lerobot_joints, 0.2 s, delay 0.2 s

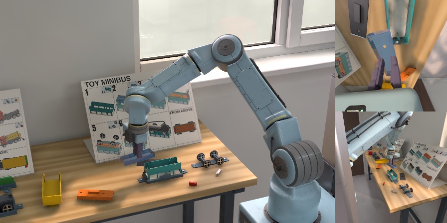R joints -95 -53 -124 99 -71 67 -37, 403 -410 97, 1 -1 -100, -18 98 -1, 15. Torso joints 503. Camera 876 1131 1016, -32 -85 -43, -94 35 0
{"j1.pos": -95.1, "j2.pos": -53.3, "j3.pos": -123.5, "j4.pos": 98.7, "j5.pos": -71.1, "j6.pos": 67.4, "j7.pos": -37.3, "grip.pos": 21, "t1.pos": 503.1}

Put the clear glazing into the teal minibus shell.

{"j1.pos": -85.8, "j2.pos": -47.3, "j3.pos": -122.7, "j4.pos": 111.7, "j5.pos": -68.4, "j6.pos": 60.2, "j7.pos": -26.2, "grip.pos": 25, "t1.pos": 503.8}
